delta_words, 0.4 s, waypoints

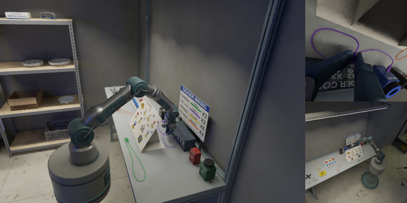R 153 893 1308, -8 95 32, -36 -32 88, 10. Base. Camera 957, 1 43 90, 100 -3 0

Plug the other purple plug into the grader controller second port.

R left 3 down 9 away 12 tipaway 1 cw 3 tipleft 1 close 10 B500499500
